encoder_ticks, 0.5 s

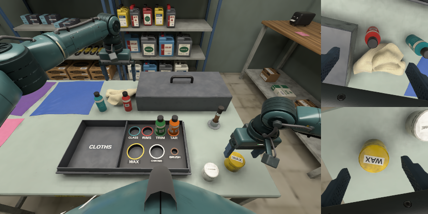R joints 72 72 -89 130 -105 81 -121, 331 -276 89, 1 0 -100, 1 100 0, 85. L joints 93 15 -91 42 91 -92 26, 632 177 198, 1 2 -100, 1 100 2, 110. Torso joints 426. Base. Head 0 45. Camera 111 0 537, 71 0 -71, 0 -100 0
2871,2869,1036,3524,858,2972,671,85,3104,2221,1011,2527,3084,1005,2347,110,426,0,0,2048,2048,2560

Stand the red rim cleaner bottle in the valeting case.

2871,2869,1036,3524,858,2973,671,85,3060,2222,1012,2529,3066,1040,2349,100,426,0,0,2048,2047,2559
